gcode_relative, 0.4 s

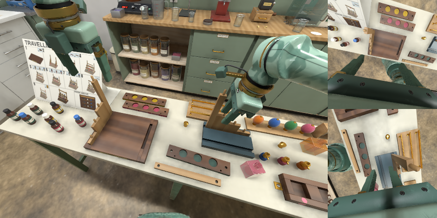R 430 -203 181, 5 15 -99, 97 -25 1, 36. L 477 204 310, 0 0 -100, -26 -97 0, 99. Base. Head 0 50. Camera 171 0 520, 64 0 -76, 0 -100 0

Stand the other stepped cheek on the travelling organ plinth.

T1 G91 G1 X34.3 Y-51.0 Z-24.2
